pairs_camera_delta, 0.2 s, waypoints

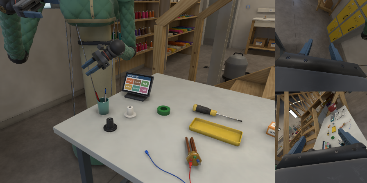R -362 -340 776, 95 20 -25, -31 73 -61, 110. L -276 -116 1029, -80 59 -6, -51 -62 59, 56. Camera 1253, 1 -90 -43

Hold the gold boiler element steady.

R: position x=+0 y=+0 z=+0 rotation rx=-0.1 ry=+0.0 rz=+0.1 | L: position x=+4 y=-7 z=-52 rotation rx=-0.1 ry=-1.6 rz=-0.7
